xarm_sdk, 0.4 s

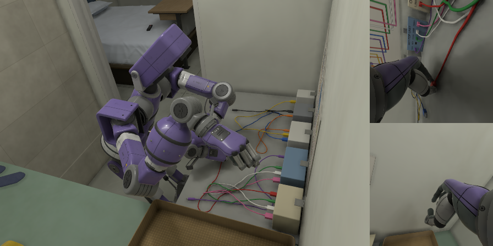R 607 -368 447, 46 -6 -89, 78 -45 43, 10, tips 17 29 107, 18 65 108, 7 43 74, -10 41 66. L 386 38 13, 2 68 -73, -100 -3 -6, 2, tips 13 -34 125, 16 -58 126, 7 -44 71, -10 -40 63. Base. Camera 724 -865 1015, -39 68 -62, 91 38 -15
right.set_servo_cartesian([606.6, -367.8, 447.2, 154.2, -9.3, 64.4])
right.set_gripper_position(90)
right.move_thumb(17.5, 28.9, 106.7)
right.move_index(17.5, 64.9, 107.6)
right.move_middle(6.6, 43.3, 74.4)
right.move_ring(-10.3, 40.6, 65.7)
left.set_servo_cartesian([386.0, 37.7, 13.3, -175.4, 42.9, -85.3])
left.set_gripper_position(19)
left.move_thumb(12.9, -33.8, 124.6)
left.move_index(15.7, -58.1, 126.1)
left.move_middle(6.7, -43.8, 71.5)
left.move_ring(-9.9, -40.3, 62.8)
base.move(0.0, 0.0, 0.0)

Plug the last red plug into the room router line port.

right.set_servo_cartesian([606.8, -367.6, 447.6, 154.1, -9.3, 64.4])
right.set_gripper_position(91)
right.move_thumb(17.4, 28.1, 106.3)
right.move_index(17.4, 65.5, 108.1)
right.move_middle(6.6, 43.3, 74.6)
right.move_ring(-10.3, 40.7, 64.9)
left.set_servo_cartesian([385.9, 38.0, 50.8, -175.5, 42.8, -85.4])
left.set_gripper_position(0)
left.move_thumb(15.0, -41.7, 122.5)
left.move_index(17.1, -50.1, 124.1)
left.move_middle(6.7, -43.9, 66.4)
left.move_ring(-9.9, -41.3, 58.1)
